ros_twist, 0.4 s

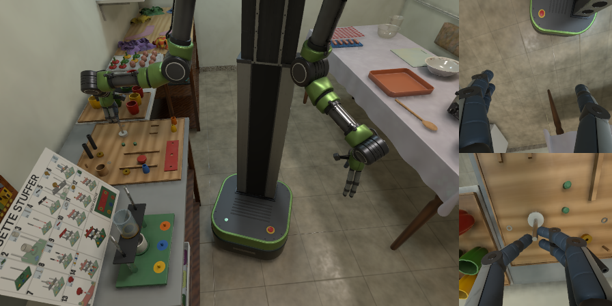R 136 -656 109, 0 0 -100, 94 33 0, 8, tips 0 -13 145, 12 11 147, -12 12 147. L 170 389 25, 0 0 -100, -100 0 0, 126, tips 0 75 145, 12 -74 147, -12 -74 147. Base. Camera 906 117 809, -68 -20 -70, -26 96 -2

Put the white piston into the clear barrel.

right_twist: {linear: {x: 0.000, y: 0.000, z: 0.000}, angular: {x: 0.00, y: 0.00, z: 0.00}}
right_gripper: {position: 0.000}
right_thumb: {thumb_x: 0.000, thumb_y: 0.005, thumb_z: 0.000}
right_index: {index_x: 0.000, index_y: -0.004, index_z: -0.001}
right_middle: {middle_x: 0.000, middle_y: -0.012, middle_z: -0.001}
left_twist: {linear: {x: 0.000, y: 0.000, z: 0.000}, angular: {x: 0.00, y: 0.00, z: 0.00}}
left_gripper: {position: 0.126}
left_thumb: {thumb_x: 0.000, thumb_y: 0.000, thumb_z: 0.000}
left_index: {index_x: 0.000, index_y: 0.000, index_z: 0.000}
left_middle: {middle_x: 0.000, middle_y: 0.000, middle_z: 0.000}
cmd_vel: {linear: {x: 0.000, y: 0.000}, angular: {z: 0.000}}
